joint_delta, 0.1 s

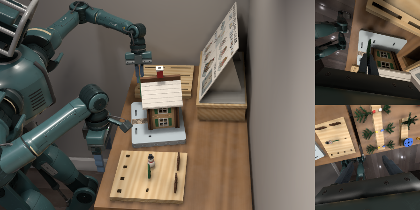R joints 117 62 -93 101 -73 108 -139, 423 -322 328, 0 0 -100, 0 -100 0, 84. L joints 101 78 -105 106 -72 74 -58, 412 334 154, 4 -35 -94, 99 14 -1, 5. Torso joints 392. Base. Camera 739 -1220 1202, -13 79 -60, 99 12 -6

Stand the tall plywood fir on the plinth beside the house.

R500500500500500500500500 L480435511376521506444495
